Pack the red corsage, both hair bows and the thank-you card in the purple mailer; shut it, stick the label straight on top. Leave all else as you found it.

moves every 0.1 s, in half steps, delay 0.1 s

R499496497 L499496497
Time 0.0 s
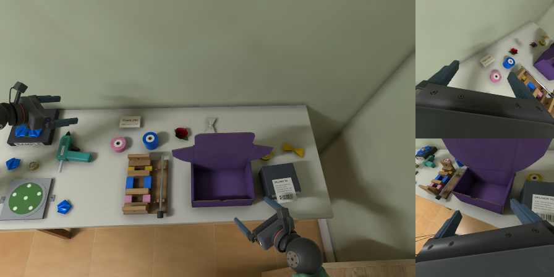C562 R541715302454558567583501555110e584685140 L389695381561560552567497425110e264715285

L498498499
R498494499
R498492499
R499490497e505490508 L498496496e502498501
R499486497e505486508 Le503496499
R498484496e505484508
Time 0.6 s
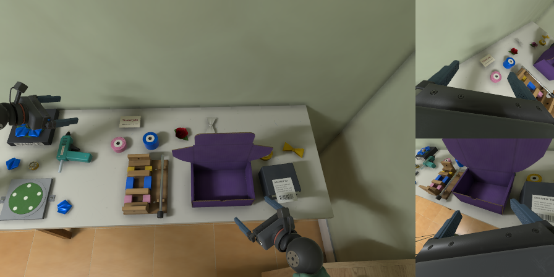C562 R541714303454558567583502555110e584684140 L389695381561560552567498425110e263714285

R497484498e505482510
R498482499e505482510 Le503496499
R498476499e505480510 L498498499e503494499
R499474497e505476508 Le501492498
R499474497e505474508 Le501492498
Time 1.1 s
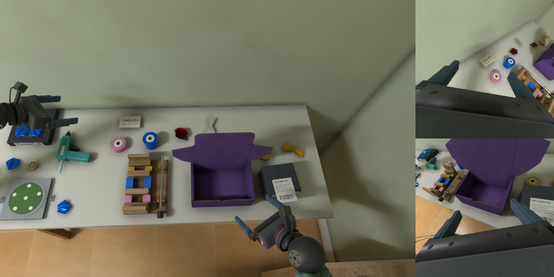C562 R541709303454558567583501555110e584679140 L389695381561560552567498425110e263712284

R499472497e505472508 Le501490498
R499470497e505472508 Le502492497
R498466499e506468509 Le502490497
R497466498e505466510 Le502488497
R498464496e505466508 Le502488497
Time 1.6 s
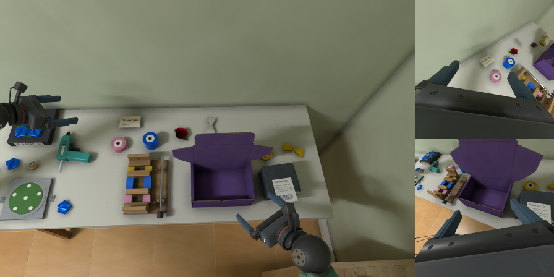C562 R541702303454558567583501555110e584671140 L389695381561560552567498425110e262708282

R499462497e505464508 L499498497e502486497
R499460497e505464510 Le503486495
R498458499e505460510 Le503486495
R498458499e505458510 Le503484495
R499458497e505458510 Le503484495
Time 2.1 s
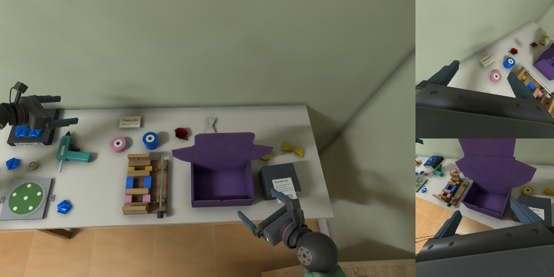C562 R541692303454558567583501555110e584661140 L389695381561560552567498425110e262704280

R498454496e505458508 Le503482495
R498454496e505458510 Le503484495
R499452497e505458510 Le503484495
R498452499e505458510 Le503484495
R498456499e505462510 Le503484495
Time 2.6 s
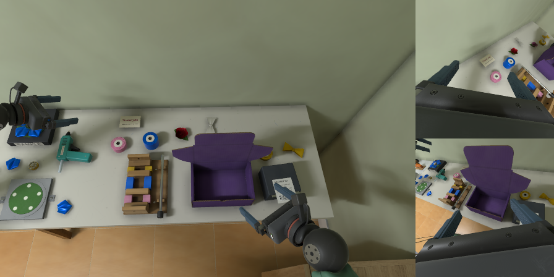C562 R541681302454558567583502555110e584652140 L389695381561560552567497425110e261700278

R499458497e505462510 Le503484495
R499460497e505462510 Le503484495
R498462496e505464510 Le505484496
R497460498e505464510 Le505484496
R499462497e505464510 Le506484494
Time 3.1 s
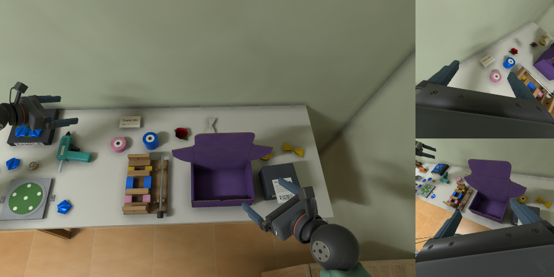C562 R541670302454558567583502555110e584640140 L389695381561560552566498425110e261694275

R499460497e505460510 Le506482494
R498456496e505456510 Le506480494
R497454498e505454510 Le506480494
R498456499e505456510 Le506480494
R499454497e505458510 Le506480494
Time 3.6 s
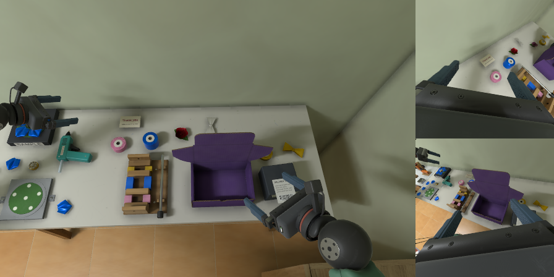C562 R541660303454558567583501555110e584631140 L389695381561560552567497425110e261689273

R499454497e505458510 Le506478494
R498456496e505458510 Le508480495
R498456496e505456510 Le508480495
R498458496e505458510 Le508480495
R498456499e505458510 Le508478495
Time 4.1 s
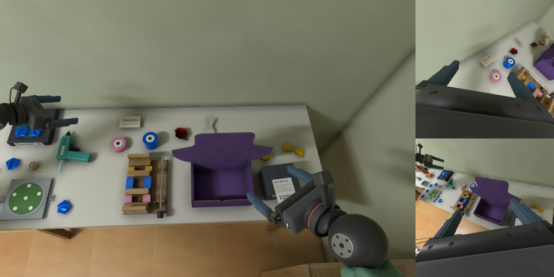C562 R541647302454558567583501555110e584618140 L389695381561560552566498425110e262682270

R498456499e507458512 Le508478495
R498454496e505456510 Le508478495
R498456496e505458510 Le509480497
R498456496e505458510 Le509480497
R499458497e507460512 Le509478497
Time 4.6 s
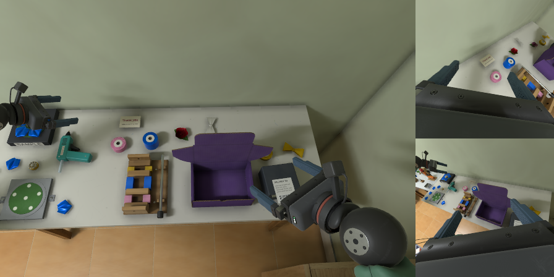C562 R541637303454558567583501555110e584609140 L389695381561560552566497425110e262677269

R499460497e505460510 Le509476497
R498462496e505458510 Le509478497
R498466496e505460510 Le509480497
R497466498e507462512 Le509478497
R498466499e507464512 L498494499e510480499
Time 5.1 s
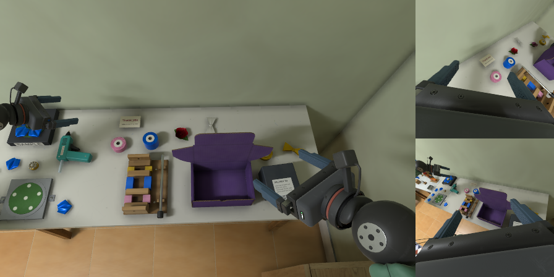C562 R541628302454558567583502555110e584598140 L389695381561560552566497425110e263671266

R498470496e505470510 Le510484499
R498472496e505474510 Le508486498
R498472496e505474510 Le507486500
R498476496e507478512 L498496496e507488500
R498476496e507480512 Le509490501
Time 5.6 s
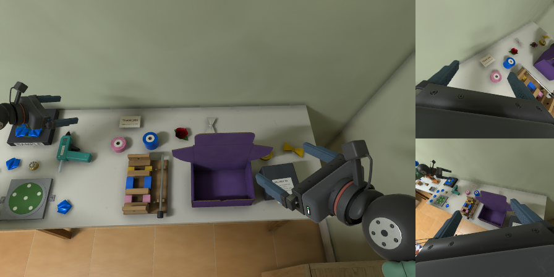C562 R541621303454558567583501555110e584590140 L389695381561560552566497425110e265666265

R499478497e506482509
R499484497e507486512 Le508492503
R497484498e507488512
R497486498e507490512
R498490496e505490510 L499496497
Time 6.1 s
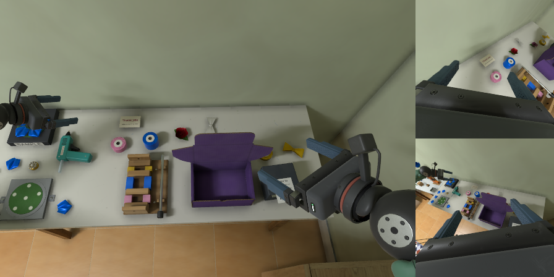C562 R541616303454558567583501555110e584586140 L389695381561560552566498425110e265664264

hold
hold
R499494497
hold
hold
hold
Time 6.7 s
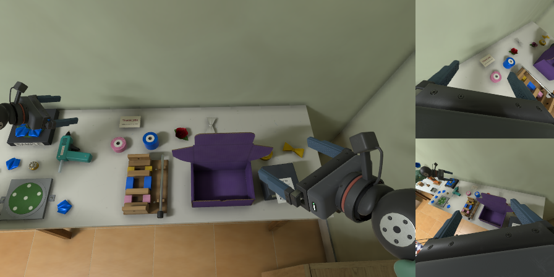C562 R541615303454558567583502555110e584585140 L389695381561560552566498425110e265663264

B501498498
B504492490
B507483480
B510475470
B513467462
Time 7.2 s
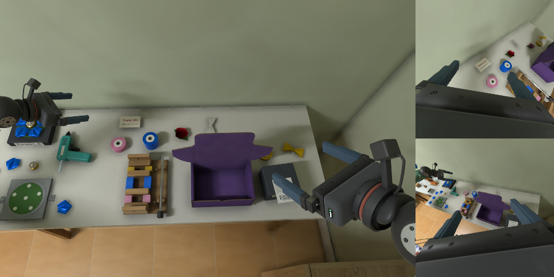C562 R553615299459558570586501550110e588585135 L406694386564560549562497422110e277664277

B516461455
B517456449
B518454446
B518453444
B518454446
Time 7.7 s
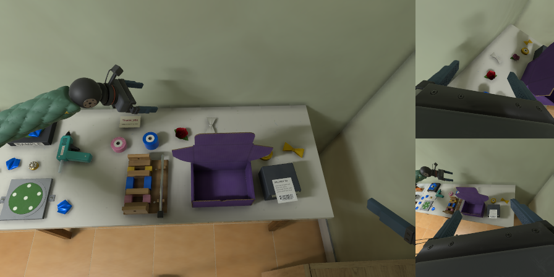C562 R598615282472558576594502533110e599585113 L470695395572560535546497411110e321663313

B516458451
B515462455
R492494497 B512469463
B510476472
B506485482
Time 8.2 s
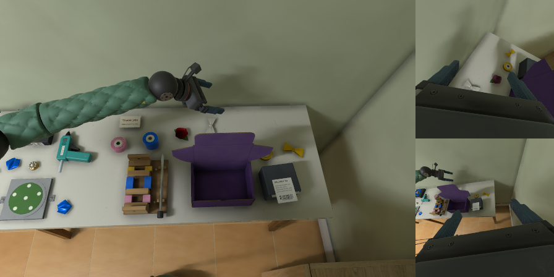C562 R630616262484558580598502518110e604585095 L521695394576560524532498405110e360663335

B503494492
hold
hold
hold
hold
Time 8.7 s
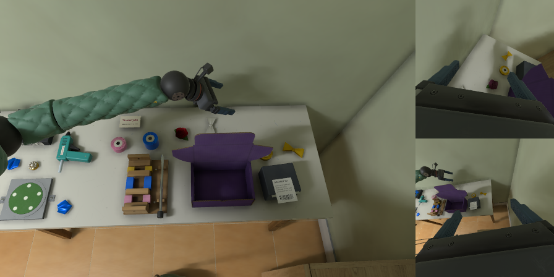C562 R630615260486558580599501517110e605585094 L524694393577560523530497405110e364663337

hold
hold
hold
hold
R483502522493502496460 L468506498497502498467
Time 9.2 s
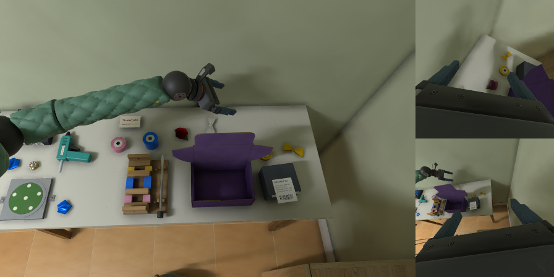C562 R632615260485558580599502517110e605585094 L525695393577560523530498405110e364663337

R476510551486502493460 L441516499492504495500
R467518576479502491460e582416590 L415528502488504492500
R462522587478502490468e593430611 L405534503489506491500
R461526592478498490500e599456619 L399536501491506492500
R463530590479496491500e599486629 L398536498493506493500
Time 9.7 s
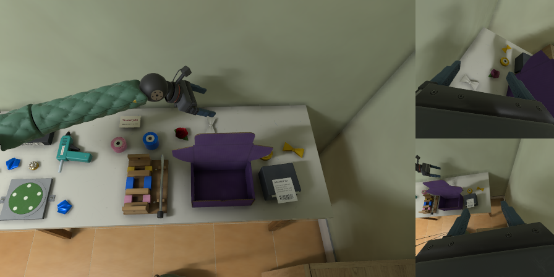C562 R623621280491573568599497516068e625567117 L503703394581557514526487404083e346662329

R466534585483496493500e594514631 L401534498495506492500
R466538588486494493500e592538637 L397536497497506493500
R467542586489490495500e582554635 L399534501501506496500
R467548586489488498500 L398538503502506497500
R474552583491488499500 L400538504502506497500
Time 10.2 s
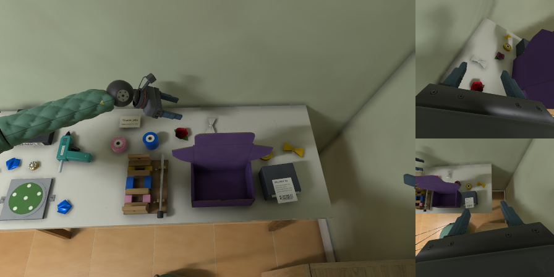C562 R615633305490582556597495524068e646577150 L476713394584553509520485403077e328664316

R474558583491486499500 L396540506504506498500
R475560579494484501500 L399538505507506500500
R477564576496484502500 L400536506508508503500
R479570572498482503500 L394538509508508505500
R480570568501480503500 L400536511508508505500
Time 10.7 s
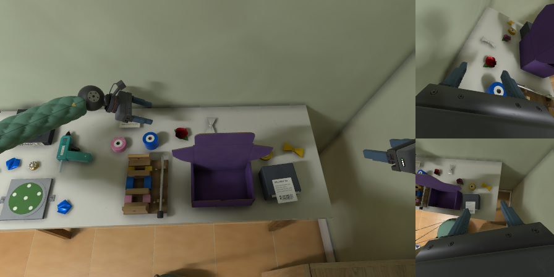C562 R609652327481585549592498539068e656595178 L448725397584553506513490401077e317665304

R480576568501480503500 L396536516510510507500
R482580565501480506500 L403532518511510509500
R484582561503480507500 L418528516508508510500
R484582557505478508500 L440518516507508507500
R484586554506478509500e493560572 L466508509
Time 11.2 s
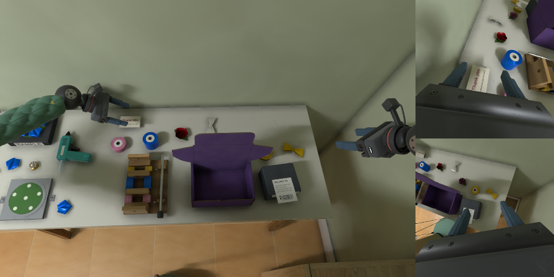C562 R605672343468583546584502555068e657609195 L426733401581559504506499400077e312663299

R483588551508478510500
R487586546509478508500
R486592543511478509500
R485590541511478509500
R485596538511478512500
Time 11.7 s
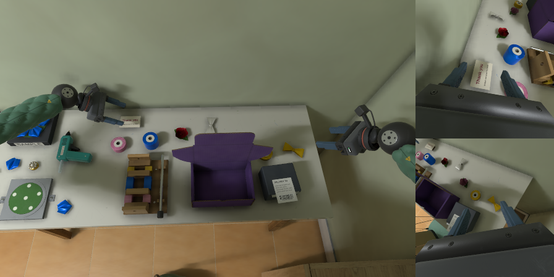C562 R601700359449575542568505573068e653629214 L423734402580559504505500400077e311663299

R486596536511478512500
R487594535514478512500
R488590530515480510500
R488588526515482510500
R489576521512486510500
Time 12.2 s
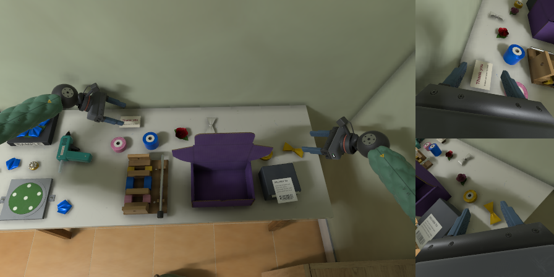C562 R598727368433563539551502586068e643651226 L423734402580559504505500400077e311663299

R492554516510490507500
R496528507
R497504501502498501500
R499496497
hold
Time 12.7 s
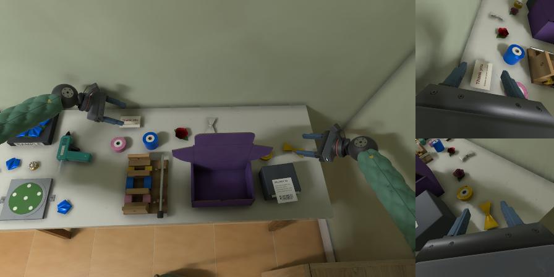C562 R597734370428559538547500588068e638658230 L423734401580559504505500400077e311663299

hold
hold
R499494497
L499496497
hold
hold
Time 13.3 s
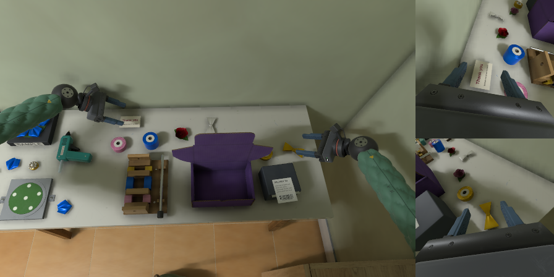C562 R597734370428559538547500588068e638658229 L423734401580559504505500400077e311663299

hold
R493516503 L508516498501500503500
R484536506501502498500 L520536499
R481548507 L523544498
R487546506498502499500 L517544499
R491540503 L510538499
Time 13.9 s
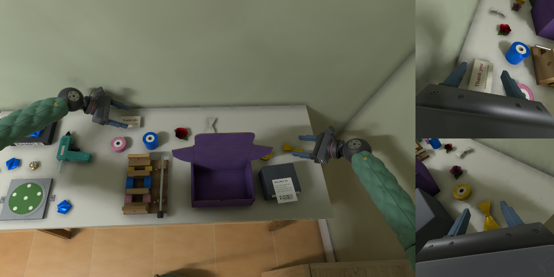C562 R594742372429559539548500588068e635663232 L427741401580560504505500400077e316668300

R496528499e483516522 L504528498
R498512496 L499512497
L498502496
R499498497
R498498499500500500464 L498498499500500500476
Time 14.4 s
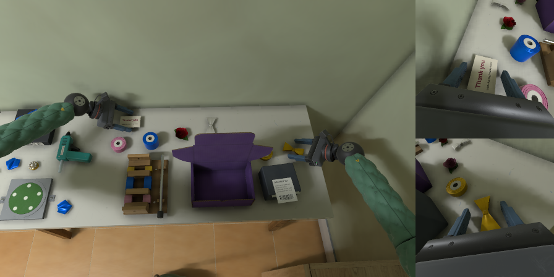C562 R593748372429559539548500588068e633665233 L428747401580560504505500400077e317670300

L500498500
hold
hold
hold
hold
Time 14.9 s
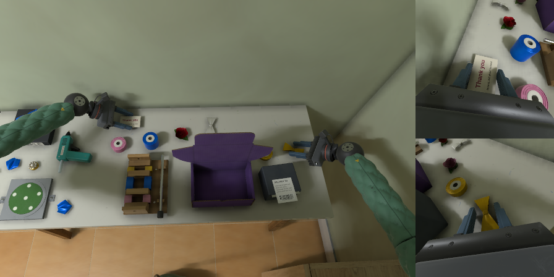C562 R593748372429559538548500588038e633665234 L428747401580560504505500400055e318670300

R499486497 L499486497
R499466497 L499466497
R501452498 L498452499e494478513
R501450498500500500497 L498450499
R499462497 L498462499
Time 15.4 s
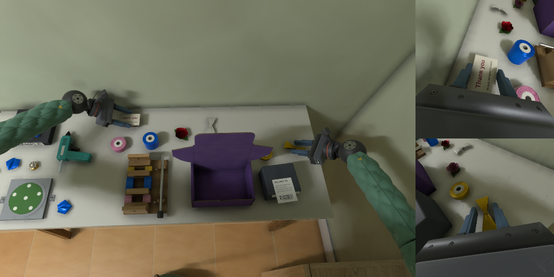C562 R593743372429559539548500588035e635662232 L428741401580560504505500400055e315667300

R498480499
hold
hold
hold
hold
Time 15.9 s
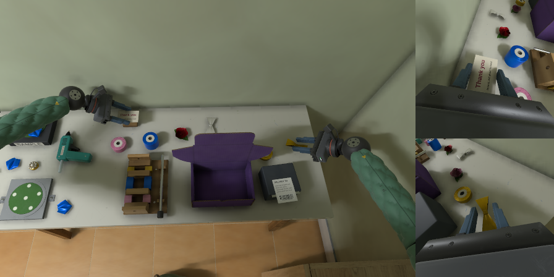C562 R594738372429559538548500588034e637660232 L428737402580560504505500400055e314664301

L498496496
hold
hold
hold
L506484476
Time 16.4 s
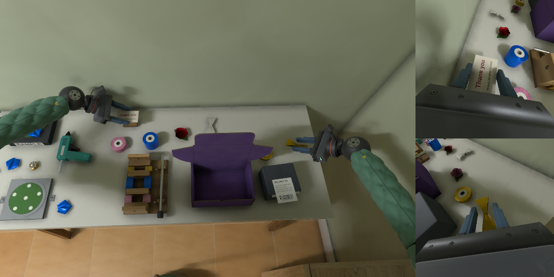C562 R594738372429559538548500588034e637660232 L428737401580560504505500400055e314664301

L514468449500502500500
L521458428501502503500
L526454417501502503500
L531454408
L536460409500500500500
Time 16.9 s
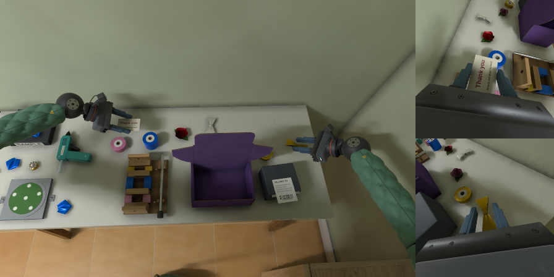C562 R594738372429559538548500588034e637660232 L434727382579562503504500400055e304657295

L541464405
L542468406502500501500
L543472409
L549476407500498500500
L553478408
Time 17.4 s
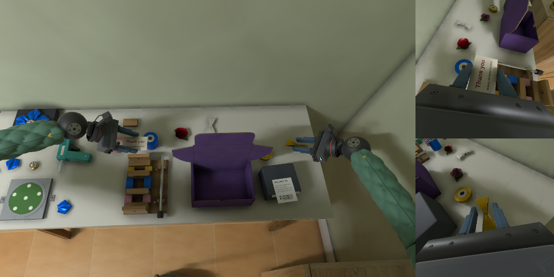C562 R594738372429559538548500588034e637660232 L447719357578562505505501400055e299652291

L558480411502498501500
L563484415503496499500
L568488418
L575490422500498500500
L581492431502498501500e554572509
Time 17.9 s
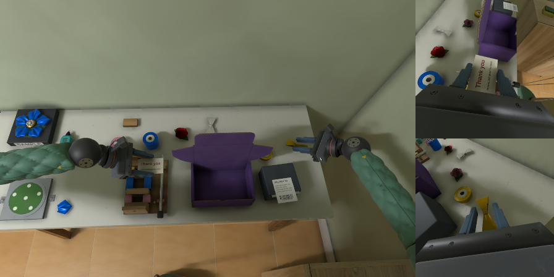C562 R594738372429559538548500588034e637660232 L465715335578562508508503400055e304661290

L589494441502496501500e567582510
L592496450e579588511
L599502462500498500500e590586516
L599506476499498502500
L601510492
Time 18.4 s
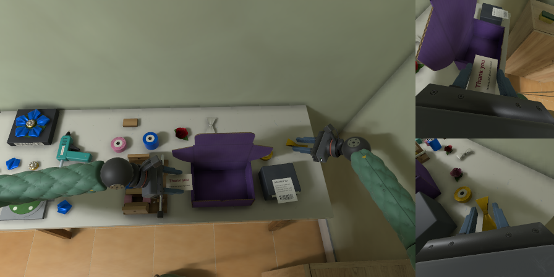C562 R594738372429559538548500588034e637660232 L491716323577563510510503401055e325684293

L600516504501500503500
L597524516499500504500e607548537
L591530526498500503500e604534539
R497496498 L586542530498502503500e599528536
L574552529498502503500e589520532
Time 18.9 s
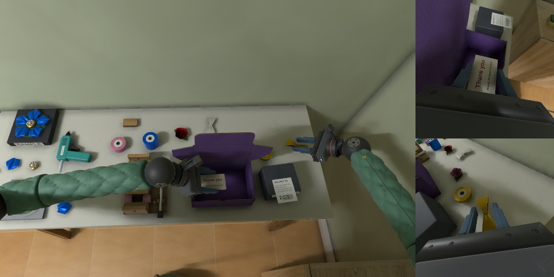C562 R594738372429559538548500588034e637660232 L518724329575566508510502400055e353697301

L559564519498502503500e572518518
L541570510499502502500
L529566503
L523558501
L519544500
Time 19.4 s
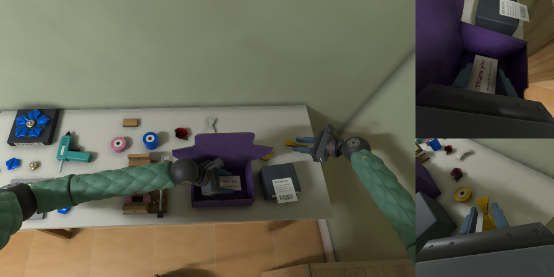C562 R594738372429559538548500588034e637660232 L530741332574567506508500400055e365701302

L512534500500500500522
L504518501
hold
hold
hold
hold
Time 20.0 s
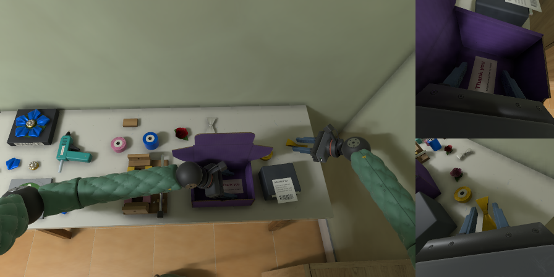C562 R594738372429559538548500588034e637660232 L532748332574567506508500400077e369703300

hold
hold
L498496496
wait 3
R496474481500496500500 L487470498
R495450461502494501500 L473442497
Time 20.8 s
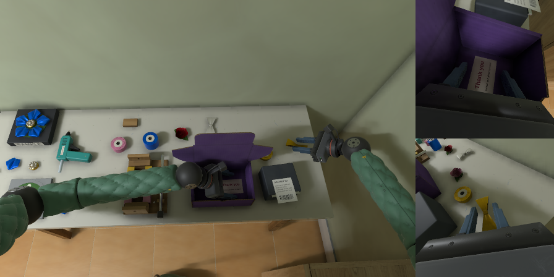C562 R593737370429559537547500588034e638659231 L531746332574567506508500400077e367703300

R491432441502492501500 L464418493502498501500
R481426430500488500500 L463406488501496503500e472476520
R469426423500486500500 L465398480497490505500
R458436422498486499500 L470400473496486507500
R442446424499486497500 L476398467495484508500
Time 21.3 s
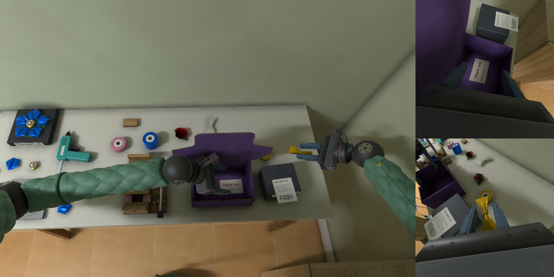C562 R587719352426560530538500593034e647646216 L522721328571570510515499401077e360699302

R432458429499488497500 L480398472496482509500
R421472434499488497500 L480398480496482509500e525490528
R412482438499486497500 L478394486495484508500
R405494445499486497500e500498507 L479394496493484510500
R397502452498488496500e495510516 L478392507493484510500
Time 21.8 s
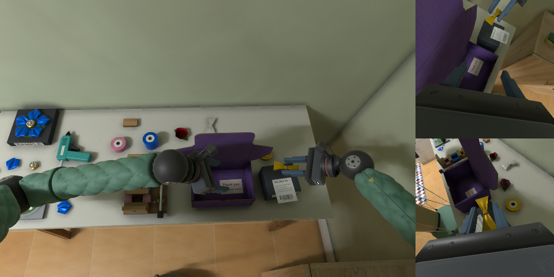C562 R566713335425562522527499596034e650640210 L517693323562576518531497405077e365696309

R398508462498488496500e488526526 L477396524495484508500
R398516469499488497500e483538534 L478402538496484509500
R399522479501488496500e479544543 L480414556496484509500
R398526488499488497500e472552554 L482426574495484508500
R397532500499488497500e464560562 L483448592495484508500
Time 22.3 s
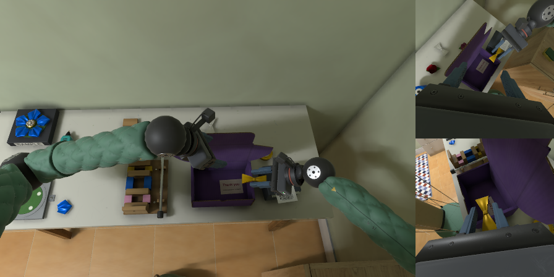C562 R538718328425565513516499599034e645649219 L512669336552582523546495411077e373685323

R402538508499488497500e458562568 L485472600495484508500
R409548515498488499500e452564569 L486498601495484508500
R419556518500490500500 L488518599495484508500
R432564513500494500500 L491540594495484508500
R446564505500496500500 L492556588496484507509
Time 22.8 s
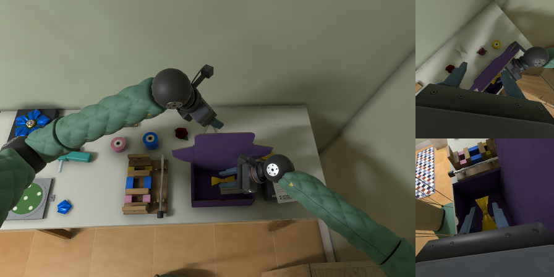C562 R515733332424565505506500600034e633665234 L509671364542588524559494419077e375679330

R460556500 L496568576497484508500
R465548499 L497578567497484508500
R471538500 L498588558496484507500
R478528500500502500522 L496594550496484507500
R486514500 L498598544497484508500e527526484
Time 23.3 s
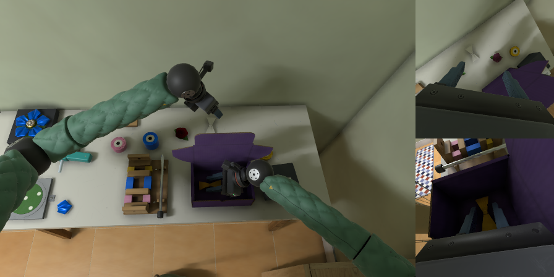C562 R507745332424565504505500600034e627672237 L508691381533591526570495428086e377680329

R494504498 L500600536497484508500
L500600529497484508500
L498602525496484507500
L499600523497484505500
L499596521498486506500
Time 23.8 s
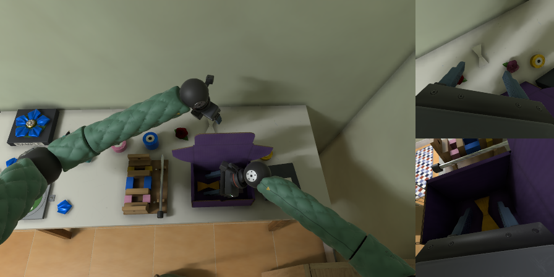C562 R506747332424565504506500600056e626674238 L509722392521594526581498441086e384688323

L500578514499488504500
L499562509499490504500
L498530503
R498496499 L497506501500498500500
hold
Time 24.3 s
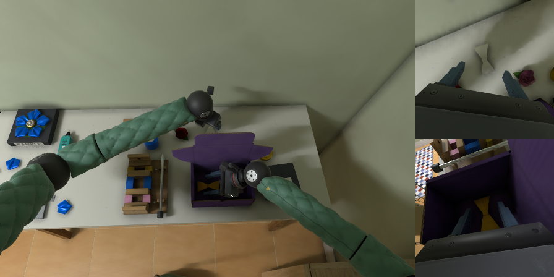C562 R506747332424565504506500600056e626674238 L509736394516595526585500447086e388691321

hold
R514476497 L505516510500496500500
R530450498 L512534522500490500500
R544428498 L514544523500488500500e547512495
R550420492 L510544521502490501500e542512491
